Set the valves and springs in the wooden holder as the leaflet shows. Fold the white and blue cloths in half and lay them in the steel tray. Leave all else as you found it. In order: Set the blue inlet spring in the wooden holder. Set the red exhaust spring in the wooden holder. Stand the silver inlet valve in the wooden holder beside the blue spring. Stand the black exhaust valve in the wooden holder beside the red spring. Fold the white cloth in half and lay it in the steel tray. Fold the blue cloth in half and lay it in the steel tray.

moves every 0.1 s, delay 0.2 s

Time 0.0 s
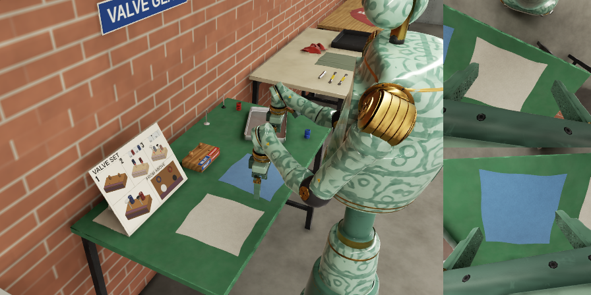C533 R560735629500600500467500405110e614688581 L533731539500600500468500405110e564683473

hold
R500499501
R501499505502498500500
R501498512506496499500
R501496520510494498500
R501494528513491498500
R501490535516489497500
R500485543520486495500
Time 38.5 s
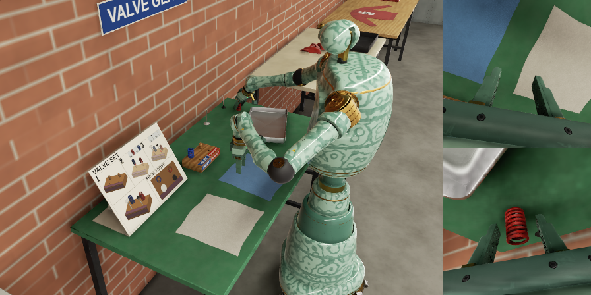C533 R529785805465587535429500429038e609717753 L519751596500600500465500406048e549707531

hold
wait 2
R500496500
R500491500
R501484499
R501476497500499500500
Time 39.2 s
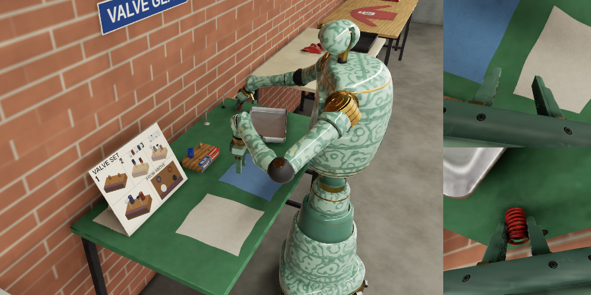C533 R528783805465587535429500429029e609716753 L519751596500600500465500406048e549707531

R499474490500498500500
R496478479500496500500
R493483467500494500500
R491489456499492500500
R489492450499490500500
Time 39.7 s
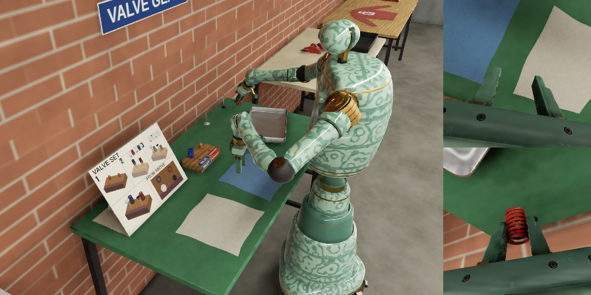C533 R527772796463586534434501425029e615713757 L519751596500600500465500406048e549707531

R489493449500490500500
R489493448500491500500
R489494448499491500500
R489493448499490500500
R489493448500490500500
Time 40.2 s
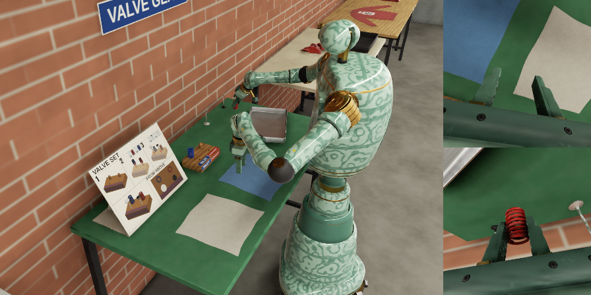C533 R520768768457586526448500415029e615716755 L519751596500600500465500406048e549707531

R489493449500490500500
R490493449500490500500
R490492449500491500500
R490493449499491500500
R490493449499490500500
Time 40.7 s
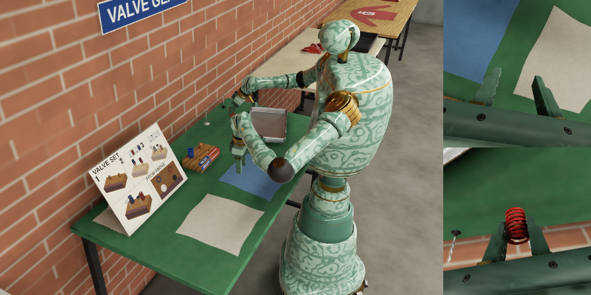C533 R514764743453586519463501407029e608721749 L519751596500600500465500406048e549707531

R490492449500490500500
R490492449500491500500
R490493448500491500500
R490493449500491501500
R490492449500490501500
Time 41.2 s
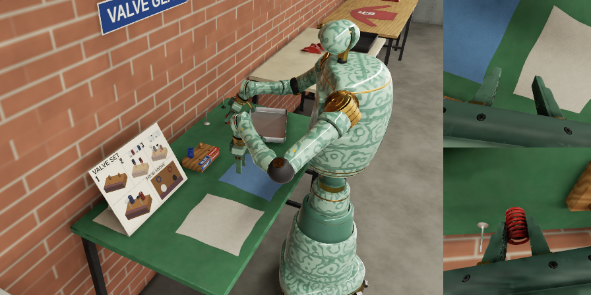C533 R507761715451587510480500402029e597726739 L519751596500600500465500406048e549707531

R490493450500490500500e477501477
R491493453500491500500
R493494461499493500500
R495495472499495500500
R498497484500497500500
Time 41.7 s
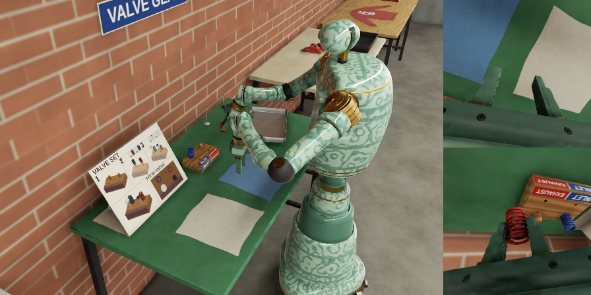C533 R501757688450587502497500400029e585727726 L519751596500600500465500406048e549707531

R500498494
R500499499
hold
hold
R495501501
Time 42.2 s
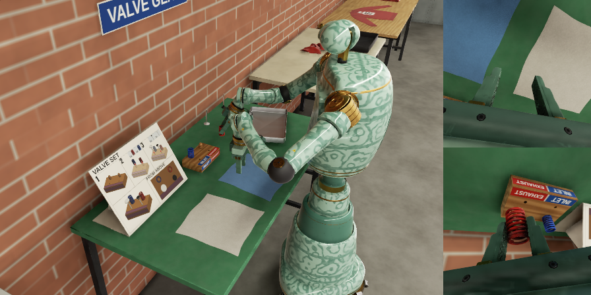C533 R500756682450587500501500400029e583727724 L519751596500600500465500406048e549707531

R488503501
R478505500
R471506500
R467507500
R465508500
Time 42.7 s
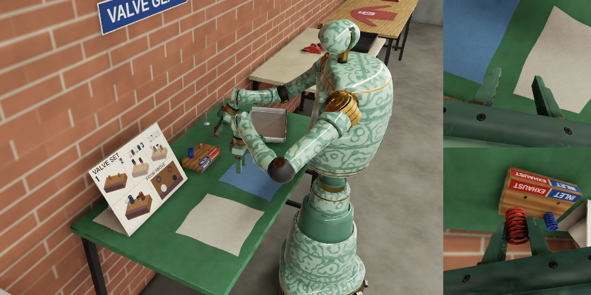C533 R491759682450587500501500400029e578725720 L519751596500600500465500406048e549707531

R466509500
R471510501
R480513500
R488516500
R494518500
